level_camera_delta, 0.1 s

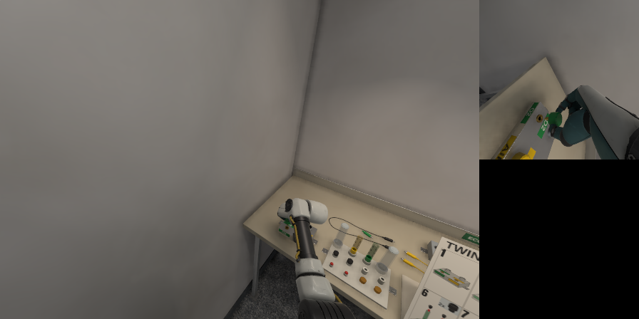R 219 634 565, 29 88 37, -79 1 61, 12, tips 16 29 124, 16 66 125, 6 45 62, -10 43 56, -22 42 51. Base. Camera 719, 0 49 87, 100 0 0

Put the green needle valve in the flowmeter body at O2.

R499505500500500500488t500513496i502487496m500500500r500500500l500500500
